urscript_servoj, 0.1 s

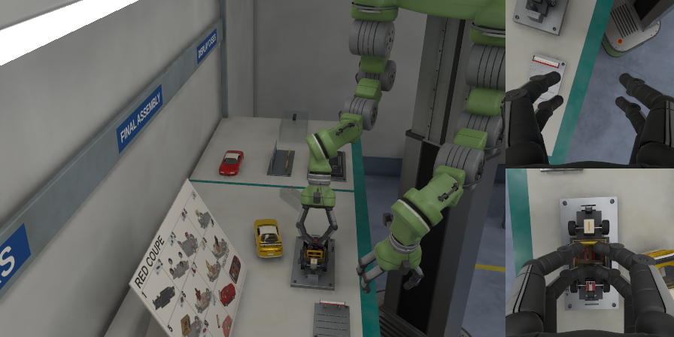R joints -24 -36 83 50 35 -91 96, 480 17 73, 28 28 -92, 70 -72 0, 11, tips 18 -15 144, 18 13 144, -18 13 144, -18 -13 144. L joints 19 11 57 33 121 165 62, 513 279 122, -20 -34 -92, -87 49 0, 75, tips 18 46 147, 18 -46 147, -18 -46 147, -18 46 147. Torso joints 736. Base. Camera 1337 876 875, -54 -72 -44, -80 60 0
servoj([-0.4163, -0.6201, 1.4532, 0.8763, 0.6136, -1.5859, 1.6757]) # right
rq_move(232) # right
set_thumb([0.018, -0.015, 0.144]) # right
set_index([0.018, 0.013, 0.144]) # right
set_middle([-0.018, 0.013, 0.144]) # right
set_ring([-0.018, -0.013, 0.144]) # right
servoj([0.3321, 0.1953, 0.9997, 0.5789, 2.1198, 2.8819, 1.0794]) # left
rq_move(102) # left
set_thumb([0.018, 0.046, 0.147]) # left
set_index([0.018, -0.046, 0.147]) # left
set_middle([-0.018, -0.046, 0.147]) # left
set_ring([-0.018, 0.046, 0.147]) # left
set_torso([0.736])
set_base([0.000, 0.000, 0.0000])

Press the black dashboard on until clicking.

servoj([-0.4184, -0.6172, 1.4485, 0.8742, 0.6106, -1.5805, 1.6748]) # right
rq_move(203) # right
set_thumb([0.018, -0.021, 0.146]) # right
set_index([0.018, 0.021, 0.146]) # right
set_middle([-0.018, 0.021, 0.146]) # right
set_ring([-0.018, -0.021, 0.146]) # right
set_base([0.000, 0.000, -0.0002])
